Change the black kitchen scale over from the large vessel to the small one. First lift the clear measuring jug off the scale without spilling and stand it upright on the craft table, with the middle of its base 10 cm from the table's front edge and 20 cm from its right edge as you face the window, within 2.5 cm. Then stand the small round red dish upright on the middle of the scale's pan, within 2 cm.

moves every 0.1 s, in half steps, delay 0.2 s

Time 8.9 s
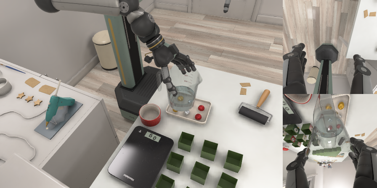C546 R524629387550582471550501587111t500434646i523560648m500564647r477562648e417561428 L591610486500600501450501413126t500576645i523426647m500426647r477426647e573521560

R565496582e590596472
R568496585e601568476
R568496585e600532480
R568500585e597502483
R564508579e589480486
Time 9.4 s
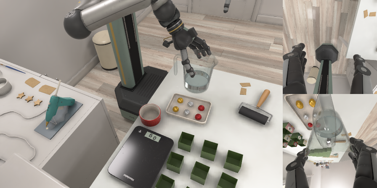C546 R543629409549582471550500587112t500434646i523559648m500563647r477561648e437584420 L591610486500600501450501413126t500576645i523426647m500426647r477426647e573521560

R549530566e568480494
R535552546t500525504e539490497
R517560525e518504502
R503552510e499516502
R499538504e493516502
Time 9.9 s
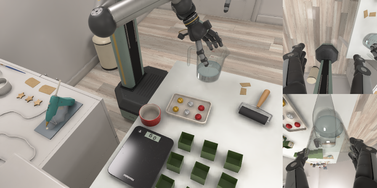C546 R559637427549582471550500587112t500433646i523559648m500563647r477561648e458582417 L591610487500600501450501413126t500576645i523426647m500426647r477426647e573521560

R497526503t500520504i500486501m500477502r500483502e493512502
R499514504t500507502i500495501m500492502r500494501e497506501
R499510504t500500501i500501500m500501500r500501500
Rt500501500
R499510504499500502500t500501501i500501500m500501500r500501500
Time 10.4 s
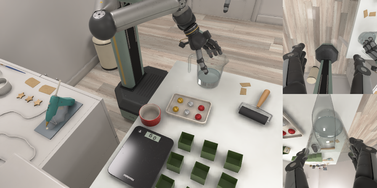C546 R560646428550582471550500587113t500432645i523559648m500563648r477560648e457585417 L591610487500600501450501413126t500576645i523426647m500426647r477426647e573521560

R499508504i500501500r500501500
Rt500500502i500503501m500502501r500502501
Rt500497501i500508500m500505501r500506501
Rt500496500i500512498m500511498r500510499
Rt500492497i500513496m500515495r500516495
